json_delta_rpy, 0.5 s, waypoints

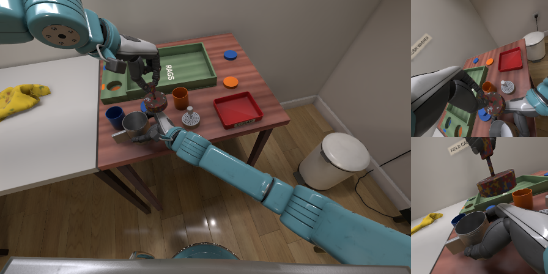R 495 212 43, 2 90 -44, 100 -2 0, 62, tips 16 8 124, 21 85 125, 4 86 125. L 518 143 197, 0 0 -100, -87 50 0, 4, tips 15 -34 124, 16 -60 125, 7 -45 63. Camera 161 2 513, 55 1 -84, 2 -100 0

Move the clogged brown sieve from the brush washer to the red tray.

{"right": {"position": {"x": -0.3, "y": -0.2, "z": 0.4}, "rotation": {"roll": 0.1, "pitch": 0.1, "yaw": 0.0}, "grip": 0.49, "thumb": {"thumb_x": 2.4, "thumb_y": 34.9, "thumb_z": -7.0}, "index": {"index_x": -1.1, "index_y": -21.9, "index_z": -3.0}, "middle": {"middle_x": -0.2, "middle_y": -13.0, "middle_z": -1.0}}, "left": {"position": {"x": 38.1, "y": -113.3, "z": 0.1}, "rotation": {"roll": -0.1, "pitch": -0.2, "yaw": 0.0}, "grip": 0.00, "thumb": {"thumb_x": 4.0, "thumb_y": -30.7, "thumb_z": -13.9}, "index": {"index_x": 6.2, "index_y": 30.6, "index_z": -15.7}, "middle": {"middle_x": 0.0, "middle_y": 0.0, "middle_z": -0.1}}}
